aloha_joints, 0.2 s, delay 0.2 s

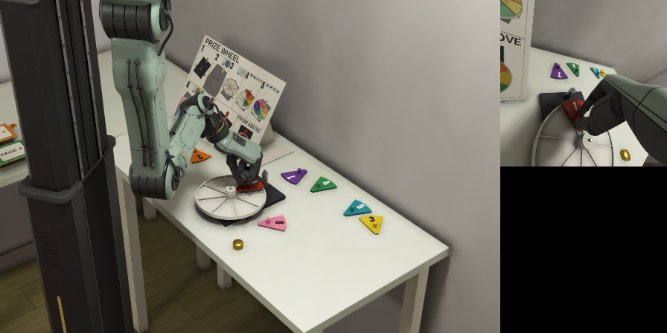R joints -95 -1 94 -37 -88 83, 166 411 67, 0 0 -100, 98 20 0, 0, tips 20 42 149, 22 68 150, 8 53 76, -13 52 67. Torso joints 811. Base. Camera 735 -1331 1367, -25 79 -56, 95 30 0
[-1.653, -0.026, 1.645, -0.639, -1.540, 1.444, 0.00, 0.020, 0.042, 0.149, 0.022, 0.068, 0.150, 0.008, 0.053, 0.076, -0.013, 0.052, 0.067, 0.811, 0.000, 0.000, 0.000]

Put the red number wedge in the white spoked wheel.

[-1.651, -0.022, 1.623, -0.641, -1.538, 1.471, 0.00, 0.021, 0.049, 0.147, 0.023, 0.060, 0.148, 0.008, 0.053, 0.075, -0.013, 0.052, 0.067, 0.811, 0.000, 0.000, 0.000]
